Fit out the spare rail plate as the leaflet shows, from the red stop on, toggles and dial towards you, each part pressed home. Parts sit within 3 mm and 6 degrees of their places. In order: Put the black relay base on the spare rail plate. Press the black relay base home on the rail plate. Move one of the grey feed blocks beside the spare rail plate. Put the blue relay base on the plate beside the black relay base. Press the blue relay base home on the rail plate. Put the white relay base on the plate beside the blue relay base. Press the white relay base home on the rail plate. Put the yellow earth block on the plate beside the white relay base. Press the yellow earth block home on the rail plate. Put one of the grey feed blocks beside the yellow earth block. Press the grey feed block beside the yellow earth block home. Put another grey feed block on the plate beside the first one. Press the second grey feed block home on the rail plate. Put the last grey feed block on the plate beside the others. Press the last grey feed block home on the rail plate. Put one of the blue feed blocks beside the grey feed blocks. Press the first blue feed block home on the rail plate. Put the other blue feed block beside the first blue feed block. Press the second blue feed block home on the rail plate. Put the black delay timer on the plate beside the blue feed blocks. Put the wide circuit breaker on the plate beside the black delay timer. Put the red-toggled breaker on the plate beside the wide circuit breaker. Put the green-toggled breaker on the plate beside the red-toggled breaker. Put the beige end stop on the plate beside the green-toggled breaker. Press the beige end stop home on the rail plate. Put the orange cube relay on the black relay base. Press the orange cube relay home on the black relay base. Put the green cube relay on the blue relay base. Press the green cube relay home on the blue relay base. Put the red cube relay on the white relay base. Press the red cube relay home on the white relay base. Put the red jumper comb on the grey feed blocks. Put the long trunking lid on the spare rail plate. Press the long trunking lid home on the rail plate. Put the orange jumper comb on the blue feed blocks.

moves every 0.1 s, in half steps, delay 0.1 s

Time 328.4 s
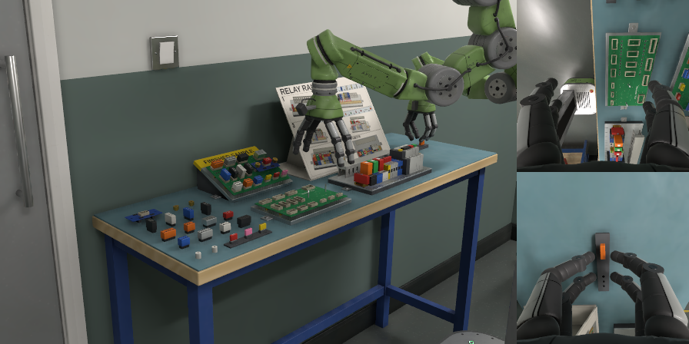C517 R643622761500600500569500427022t518481646i518519647m482519647r482481647e690568701 L539592597500600500434500575126t518574647i518426647m482426647r482574647e611552612

R501516499
hold
R501502499
hold
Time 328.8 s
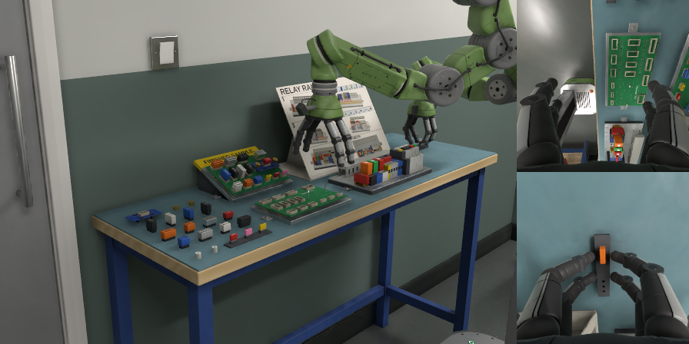C517 R643625761500600499569500427022t518481646i518519647m482519647r482481647e691568701 L539592597500600500434500575126t518574647i518426647m482426647r482574647e611552612

hold
Rt500503500i500497500m500497500r500503500
Rt500505500i500495500m500495500r500505500
Ri500495500m500495500r500505500
Rt500505500i500495500m500495500r500505500
Rt500505500i500495500m500495500r500505500
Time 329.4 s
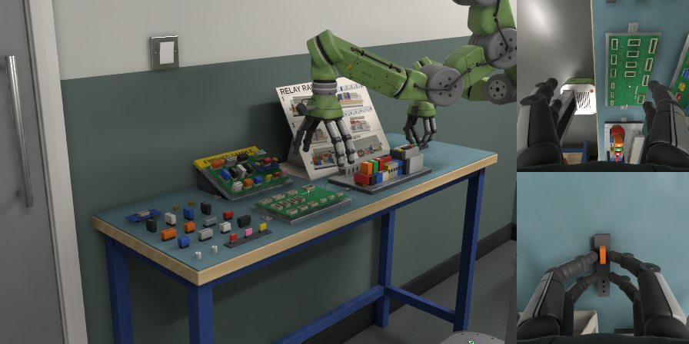C517 R643625761500600499569500427013t518486646i518514647m482514647r482486647e691568701 L539592597500600500434500575126t518574647i518426647m482426647r482574647e611552612

Rt500501500i500498499m500497499r500503499
Rt500504498i500492497m500492497r500508497
Rt500508497i500487495m500488495r500512495
Rt500509496i500487495m500488495r500512495
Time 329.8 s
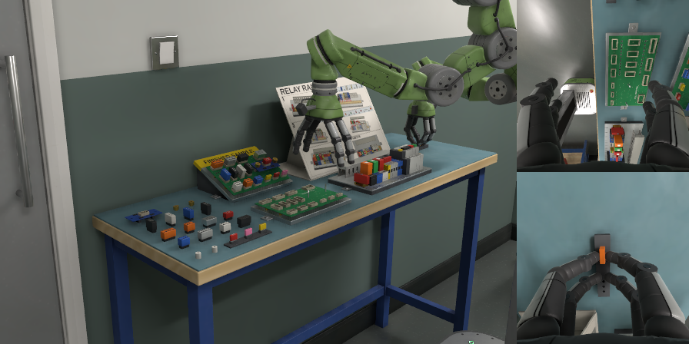C517 R643625761500600499569500427005t518489646i518510646m482508645r482492645e691568701 L539592597500600500434500575126t518574647i518426647m482426647r482574647e611552612

hold
hold
Rr500495501
hold
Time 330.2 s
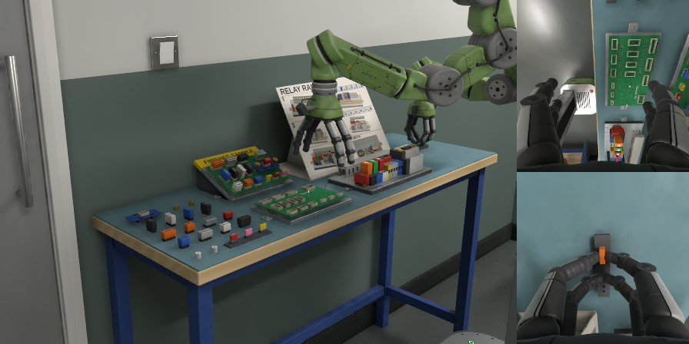C517 R643625761500600499569500427003t518490646i518509646m482506644r482494644e691568701 L539592597500600500434500575126t518574647i518426647m482426647r482574647e611552612

Rr500495501
Rr500496501
hold
hold
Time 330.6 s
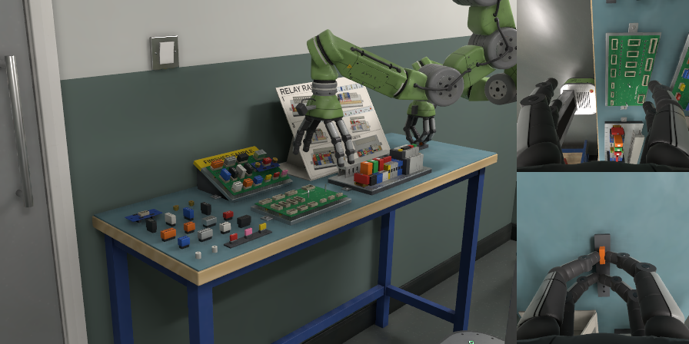C517 R643625761500600499569500427003t518490646i518509646m482500642r482486646e691568701 L539592597500600500434500575126t518574647i518426647m482426647r482574647e611552612

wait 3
Rm500505503
hold
Rm500505502
Rm500504501
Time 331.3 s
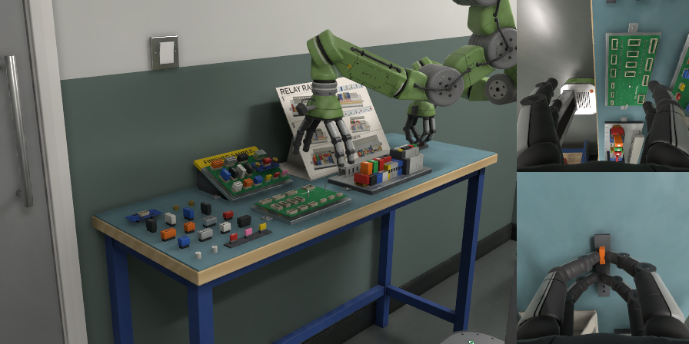C517 R643625761500600499569500427003t518490646i518509646m482503644r482485647e691568701 L539592597500600500434500575126t518574647i518426647m482426647r482574647e611552612

Rm500504501
Rm500504501
hold
hold
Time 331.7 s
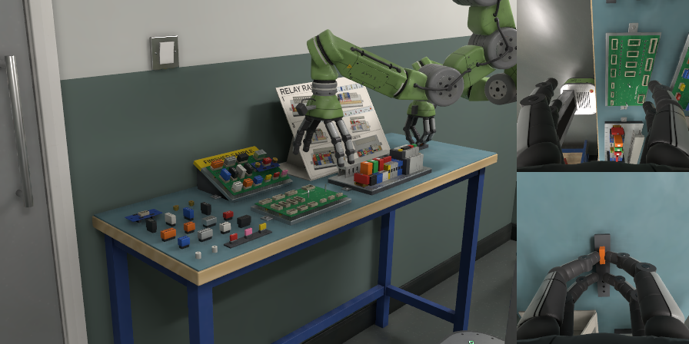C517 R643625761500600499569500427003t518490646i518509646m482507645r482485647e691568701 L539592597500600500434500575126t518574647i518426647m482426647r482574647e611552612

hold
Rm500504501
hold
Rm500504501
Rm500504501
Rm500504501
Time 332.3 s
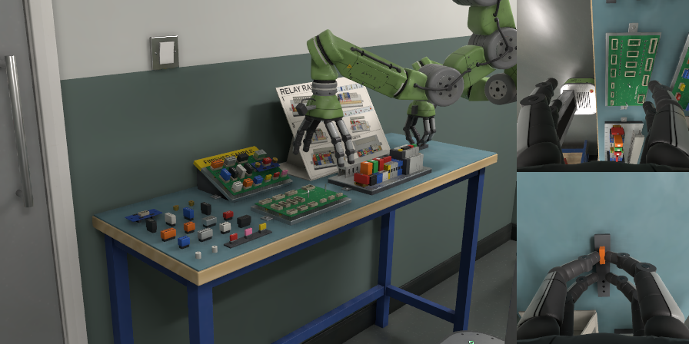C517 R643625761500600499569500427003t518490646i518509646m482511646r482485647e691568701 L539592597500600500434500575126t518574647i518426647m482426647r482574647e611552612

Rm500504501
hold
hold
hold
R503494500
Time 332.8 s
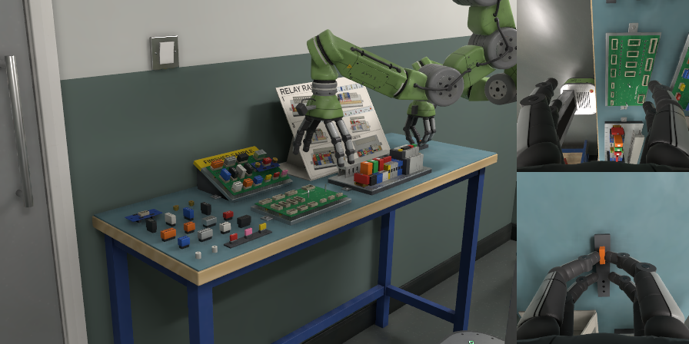C517 R643625761500600499569500427003t518490646i518509646m482516647r482485647e691568701 L539592597500600500434500575126t518574647i518426647m482426647r482574647e611552612

R503488500
R501482499
R500478497
R497474489
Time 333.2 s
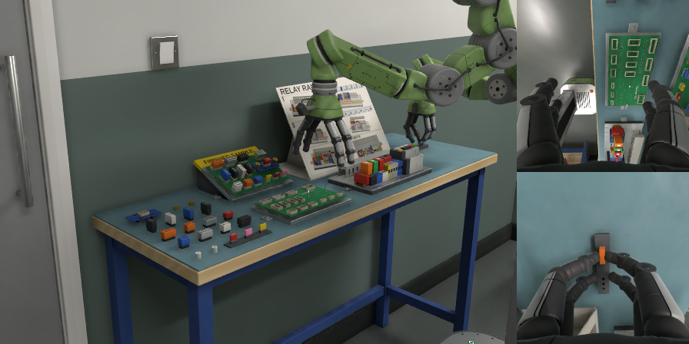C517 R643623761500600500569500427003t518490646i518509646m482516647r482485647e691568701 L539592597500600500434500575126t518574647i518426647m482426647r482574647e611552612

R492470476
R480450454
R467428433
R457420412
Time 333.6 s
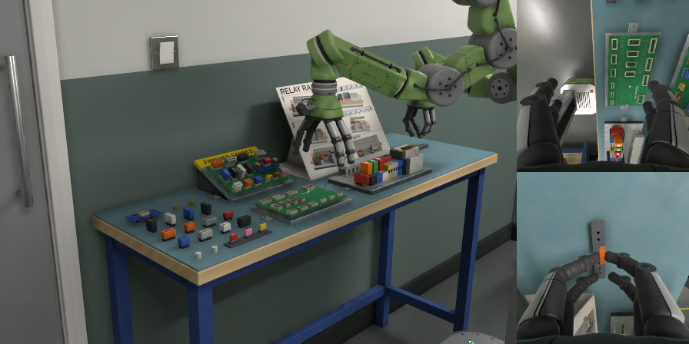C517 R640614755500600500569500427003t518490646i518509646m482516647r482485647e691567699 L539592597500600500434500575126t518574647i518426647m482426647r482574647e611552612

R449426399
R446448394
R446470391499502501500
R446488391
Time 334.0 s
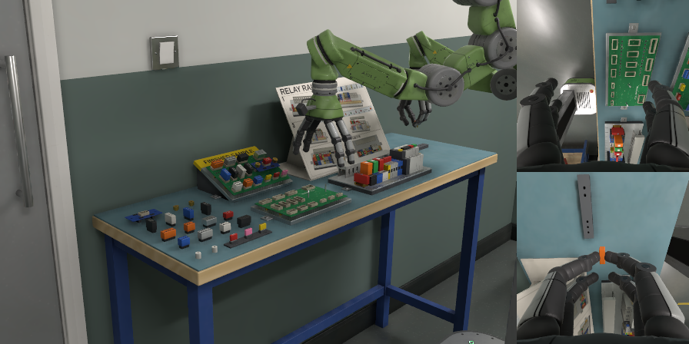C517 R629601734500600501568501427003t518490646i518509646m482516647r482485647e690563694 L539592597500600500434500575126t518574647i518426647m482426647r482574647e611552612

R448496392
R448500392
R448500392
R446500391
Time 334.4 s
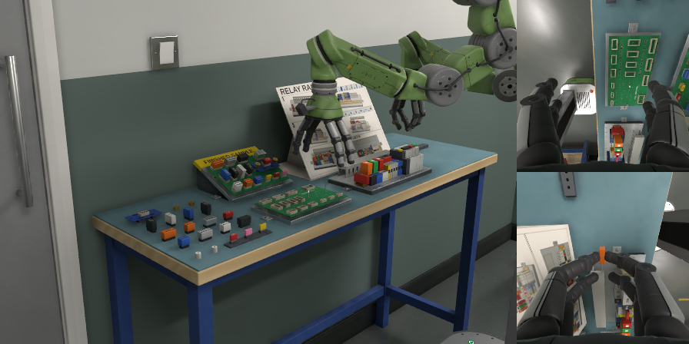C517 R618600713499600501568501427003t518490646i518509646m482516647r482485647e688564690 L539592597500600500434500575126t518574647i518426647m482426647r482574647e611552612

R446500391
R448500392499502501500
R449498394
R451498398
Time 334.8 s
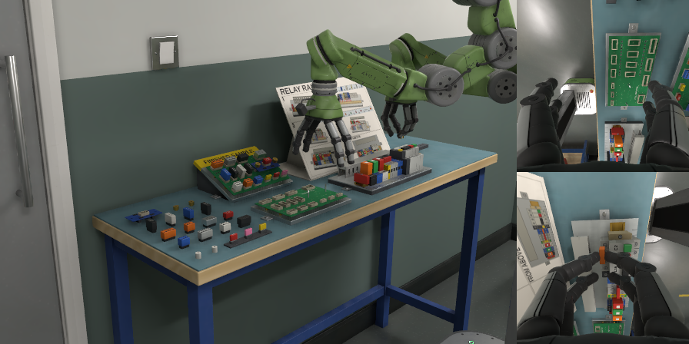C517 R607601691499600501567501426003t518490646i518509646m482516647r482485647e681564687 L539592597500600500434500575126t518574647i518426647m482426647r482574647e611552612

R455500405
R466508426
R476518447
R488530472
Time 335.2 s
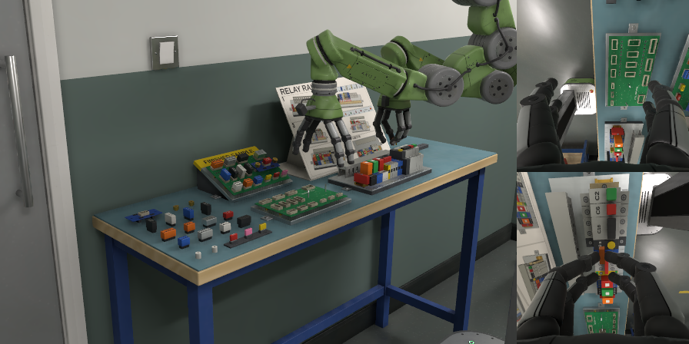C517 R598602673500600501567501426003t518490646i518509646m482516647r482485647e672564682 L539592597500600500434500575126t518574647i518426647m482426647r482574647e612552612

R497540489
R503536497
R503524500
R503512500
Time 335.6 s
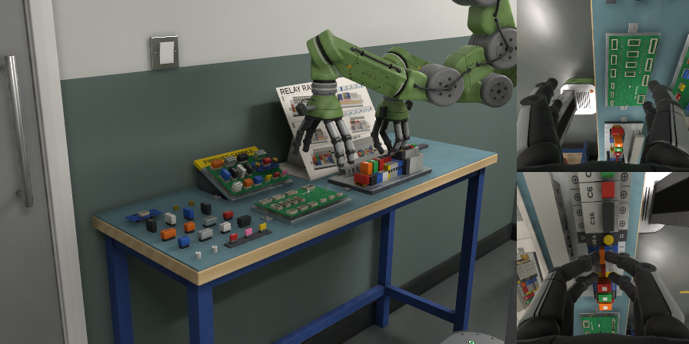C517 R597609671499600500567501426003t518490646i518509646m482516647r482485647e671566681 L539592597500600500434500575126t518574647i518426647m482426647r482574647e612552612

hold
hold
hold
R504500501501502501500
R504504501
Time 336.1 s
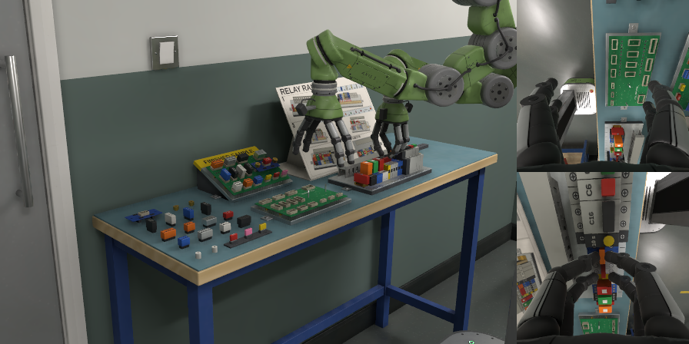C517 R597610671499600500567501426003t518490646i518509646m482516647r482485647e672566681 L539592597500600500434500575126t518574647i518426647m482426647r482574647e612552612

R504506501
R503506500501500501500
R503508500
R503510500
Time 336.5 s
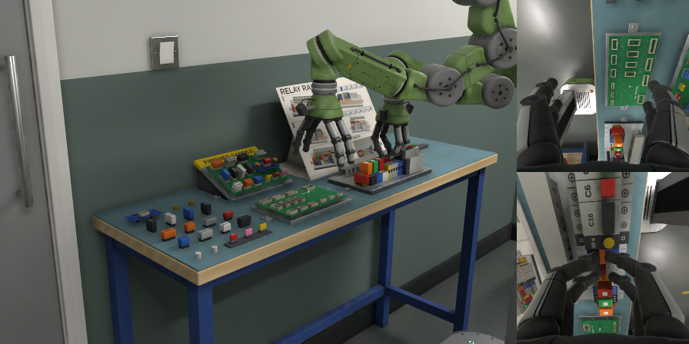C517 R597611671498600501567502425003t518490646i518509646m482516647r482485647e672567681 L539592597500600500434500575126t518574647i518426647m482426647r482574647e612552612

R503508500
R503504500
R503502500
hold
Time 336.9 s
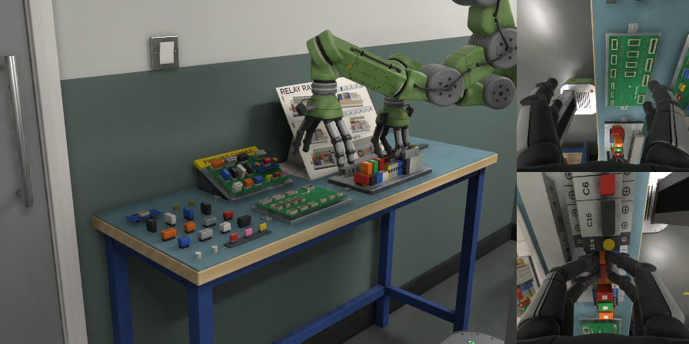C517 R597613671498600501567502425003t518490646i518509646m482516647r482485647e673567681 L539592597500600500434500575126t518574647i518426647m482426647r482574647e612552612

hold
hold
R503500500
R503504500
hold
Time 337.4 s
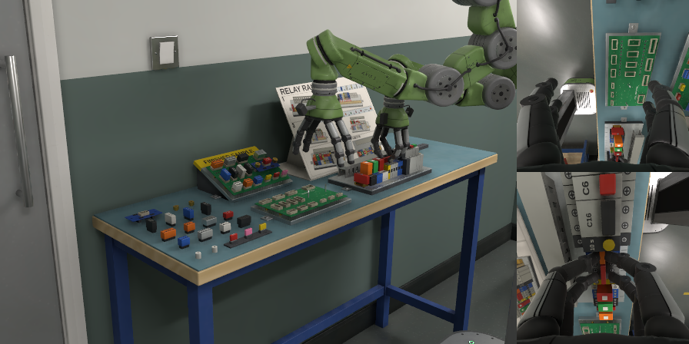C517 R597614671498600501567502425003t518490646i518509646m482516647r482485647e673567681 L539592597500600500434500575126t518574647i518426647m482426647r482574647e612552612

hold
Rt500506498i500491497
Rt500502499i500497499
Rt500499500i500501500r500499500
Rt500499500i500501500m500502500r500498500
Rt500498500i500502500m500503500r500497500
Rt500498500i500502500m500504500r500497500
Rt500495500i500507500m500506500r500496500
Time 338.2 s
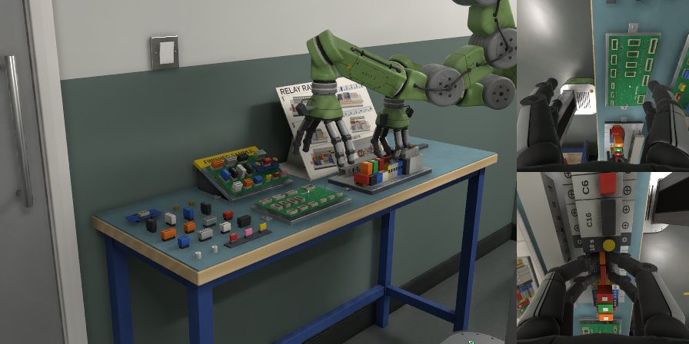C517 R597614671498600501567502425007t518488646i518511646m482516646r482484647e673567681 L539592597500600500434500575126t518574647i518426647m482426647r482574647e611552612

Rt500495500m500507500r500498500
Rt500495501m500506501
Ri500503501m500505501
Ri500502501
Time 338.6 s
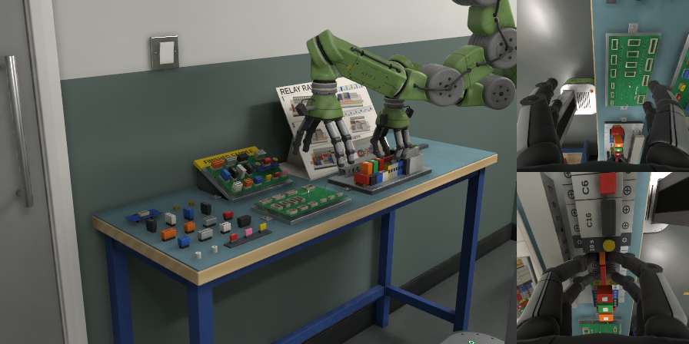C517 R597614671498600501567502425019t518482646i518517646m482521646r482481647e673568681 L539592597500600500434500575126t518574647i518426647m482426647r482574647e612552612

hold
Ri500502501
hold
Ri500503501m500502501
R503498500t500497500i500506501m500505501r500497500
R503488500t500491500i500513501m500511501r500492500
R504476501t500486500i500520500m500518500r500487500
R509468508t500484500i500518499m500517499r500483500
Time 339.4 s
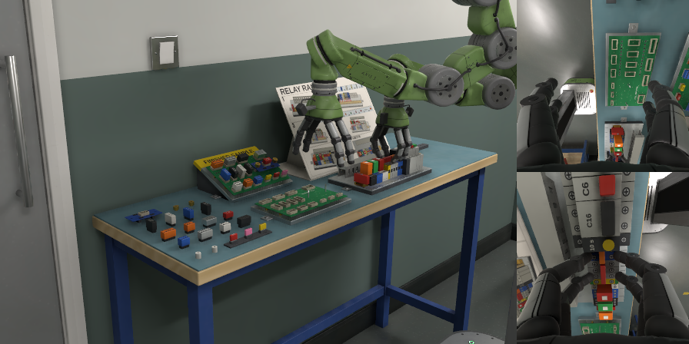C517 R597613671498600501567502425035t518475647i518526647m482529647r482476647e673567681 L539592597500600500434500575126t518574647i518426647m482426647r482574647e612552612

R519464521t500483500i500516499m500515499r500482500
R535448542t500485500i500513500m500512500r500483500
R551432559m500506500
R567434577499500499500m500502500
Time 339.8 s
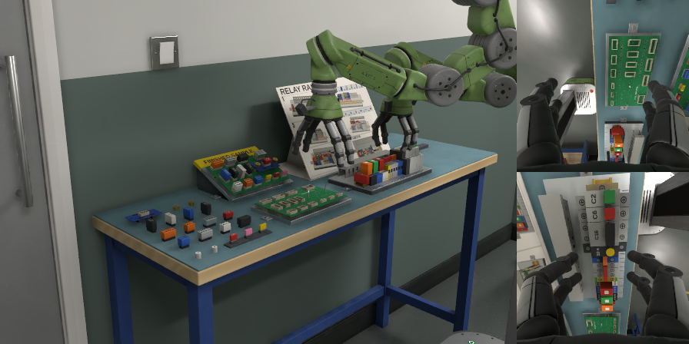C517 R602603677498600501567502425075t518455647i518545647m482548647r482455647e675566682 L539592597500600500434500575126t518574647i518426647m482426647r482574647e612552612

R576448589
R580470593500500497500
R582488594
R580500596
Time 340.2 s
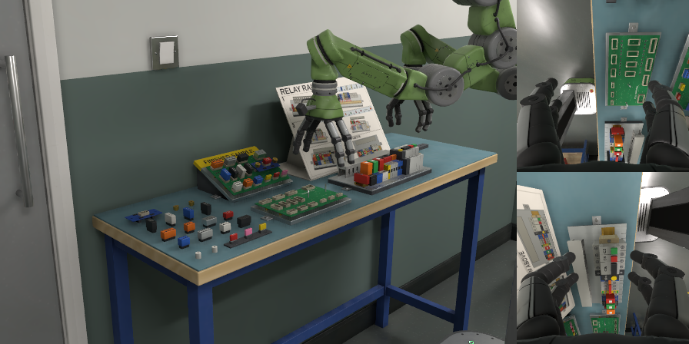C517 R617594695498600500567501425079t518453647i518548647m482548647r482452647e687561686 L539592597500600500434500575126t518574647i518426647m482426647r482574647e611552612

R579504594500500497500
R572504584
R563504571
R545504551
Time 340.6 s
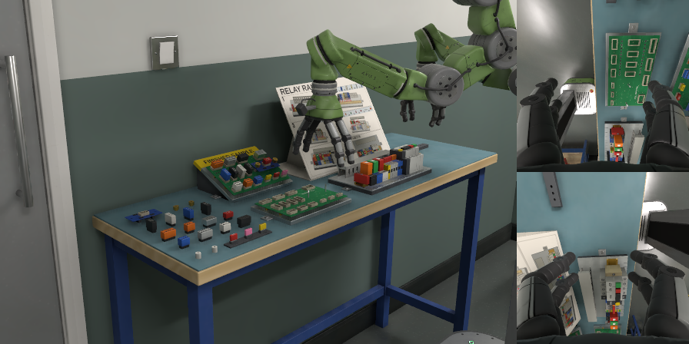C517 R631595712499600499567500425079t518453647i518548647m482548647r482452647e698560687 L539592597500600500434500575126t518574647i518426647m482426647r482574647e611552612

R529502533
R516500515
R507500504501500499500
hold
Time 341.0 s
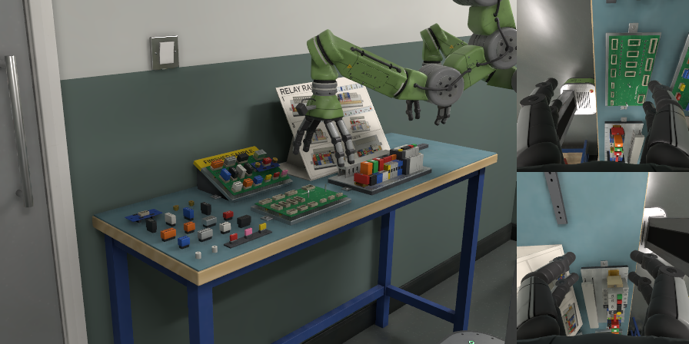C517 R636595718499600499567500425079t518453647i518548647m482548647r482452647e701560686 L539592597500600500434500575126t518574647i518426647m482426647r482574647e611552612

hold
hold
hold
hold
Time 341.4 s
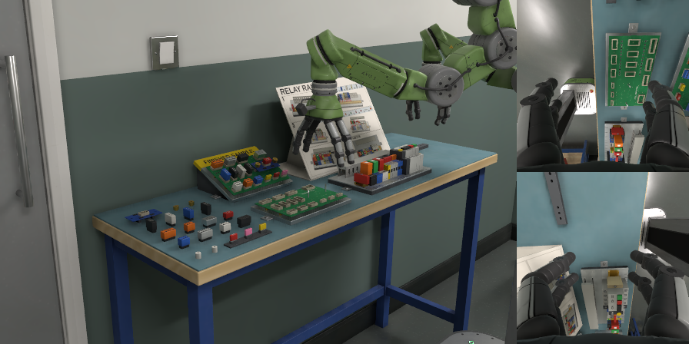C517 R636595718500600500567500425079t518453647i518548647m482548647r482452647e701559686 L539592597500600500434500575126t518574647i518426647m482426647r482574647e611552612

hold
hold
hold
hold
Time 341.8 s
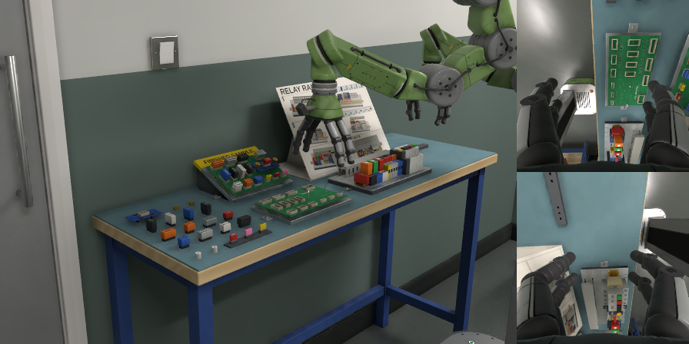C517 R636595718500600500567500425079t518453647i518548647m482548647r482452647e701559686 L539592597500600500434500575126t518574647i518426647m482426647r482574647e611552612

done
